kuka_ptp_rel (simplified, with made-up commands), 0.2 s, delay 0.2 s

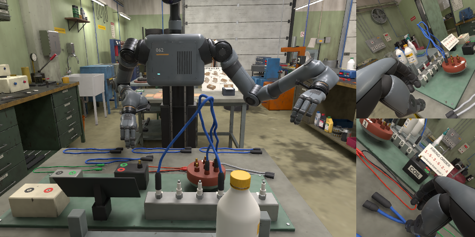R joints -43 32 -33 140 -23 -47 35, 328 -179 76, 16 -1 -99, 98 15 15, 31, tips 16 22 123, 26 70 125, 6 70 124, -13 41 67. L joints -9 35 44 108 91 -92 -37, 422 470 222, 17 -39 -90, -82 45 -35, 24, tips 17 -27 124, 25 -67 124, 6 -67 124, -13 -40 67. Torso joints 724. Base. Camera 1281 106 473, -96 -8 -28, -8 100 -1

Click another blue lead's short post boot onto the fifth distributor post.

R: PTP_REL {A1 -2.54, A2 1.81, A3 1.01, A4 -2.31, A5 0.89, A6 11.52, A7 -0.34}
R: GRIP(16.2)
R: SET_thumb({thumb_x 1.0, thumb_y 3.7, thumb_z -1.0})
R: SET_index({index_x -0.3, index_y -2.7, index_z -0.5})
R: SET_middle({middle_x 0.0, middle_y -2.3, middle_z -0.5})
R: SET_ring({ring_x 0.0, ring_y 0.0, ring_z -1.0})
